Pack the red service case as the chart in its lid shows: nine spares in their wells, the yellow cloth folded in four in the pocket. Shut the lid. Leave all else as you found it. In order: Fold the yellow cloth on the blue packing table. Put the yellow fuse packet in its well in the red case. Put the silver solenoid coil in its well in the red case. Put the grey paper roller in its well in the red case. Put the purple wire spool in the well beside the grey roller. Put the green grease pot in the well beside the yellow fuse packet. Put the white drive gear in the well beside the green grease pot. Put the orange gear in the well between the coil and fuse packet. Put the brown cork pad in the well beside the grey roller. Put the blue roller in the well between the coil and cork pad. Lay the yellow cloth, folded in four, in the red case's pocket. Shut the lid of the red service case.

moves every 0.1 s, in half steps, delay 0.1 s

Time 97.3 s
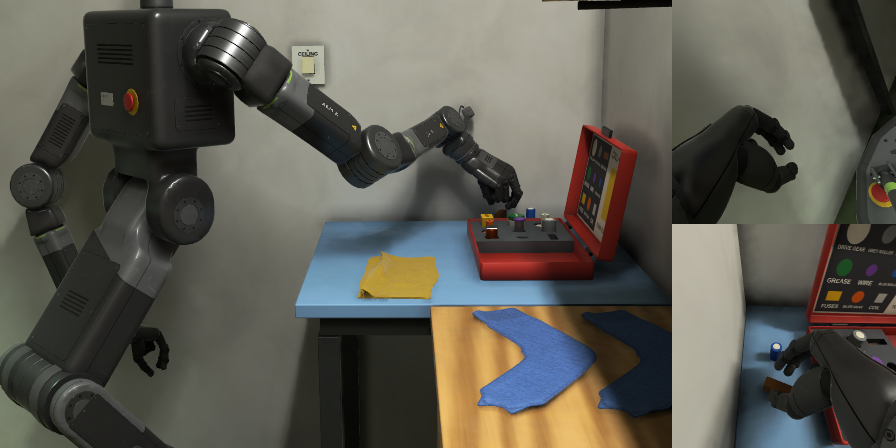C513 R589603766517589542589505454025t515527625i524567625m507568625r490540566l479539560e515565691 L391696761518596521438528427016t515469624i523438625m507437625r490460566l479461559e341584741

hold
hold
R502500499
hold
R502500499
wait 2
R500514500
R500526500
R500536500
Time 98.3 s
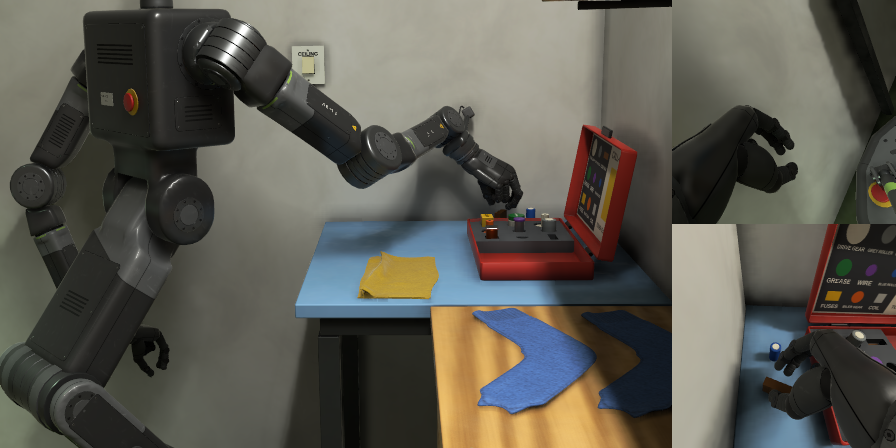C513 R589605765517589542589505454025t515527625i524567625m507568625r490540566l479539560e515566690 L391696761518596521438528427016t515469624i523438625m507437625r490460566l479461559e341584741

R503534501
hold
R500510500
hold
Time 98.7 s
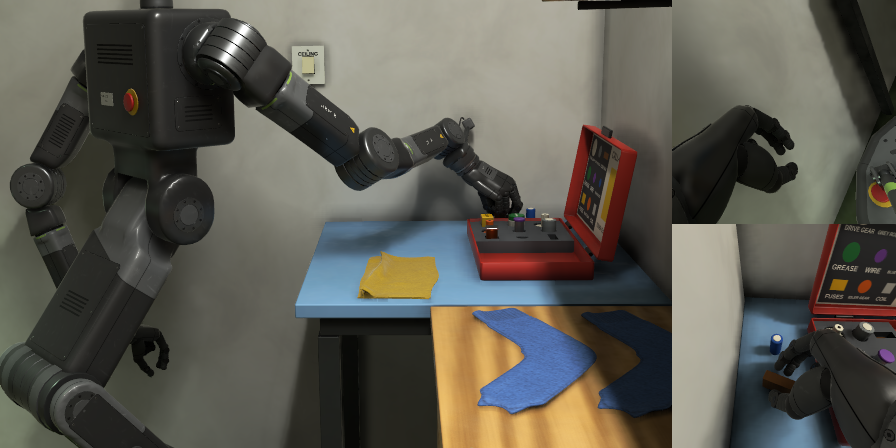C513 R589609765517589542589505454025t515527625i524567625m507568625r490540566l479539560e514567691 L391696761518596521438528427016t515469624i523438625m507437625r490460566l479461559e341584741

Rt500503500i500497500m500497500
Rt500506500i500495500m500495500
Ri500495500m500495500
Rt500505500i500495500m500495500
